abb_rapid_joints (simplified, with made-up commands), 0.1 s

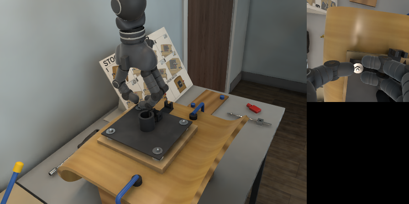R joints 3 131 -23 116 -54 29 -17, 483 -701 237, -1 0 -100, -68 74 1, 11, tips 0 -17 159, 15 16 160, -15 16 160. Torso joints 600. Base. Camera 601 -107 625, -21 -81 -54, -95 29 -7
MoveAbsJ [2.9,131.4,-23.1,116.1,-54.5,29.0,-17.1], v10, fine, tool0;
g_MoveTo 10.8;
Set_thumb [0.0,-17.5,158.9];
Set_index [15.2,15.6,159.8];
Set_middle [-15.2,16.0,160.0];
Set_torso [600.1];
Set_base [0.0,0.0,0.0];

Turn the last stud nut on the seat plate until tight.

MoveAbsJ [0.6,133.9,-24.3,116.1,-50.2,29.7,-40.3], v100, fine, tool0;
Set_thumb [0.0,-18.1,158.9];
Set_index [15.2,15.9,159.9];
Set_middle [-15.2,15.8,159.8];
Set_torso [599.2];
